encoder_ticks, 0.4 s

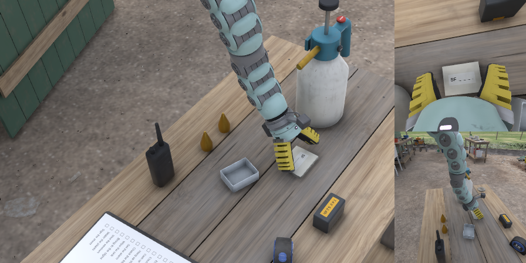R joints -101 -16 9 13 -1 -12 -23, 464 -252 893, 40 -42 -82, -71 -70 0, 77. Torso joints 905. Camera 239 -1059 1861, -1 69 -72, 99 -9 -10
899,1867,2156,2194,2042,1915,1791,77,905

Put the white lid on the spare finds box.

859,1907,2132,2132,1989,1955,1827,76,906
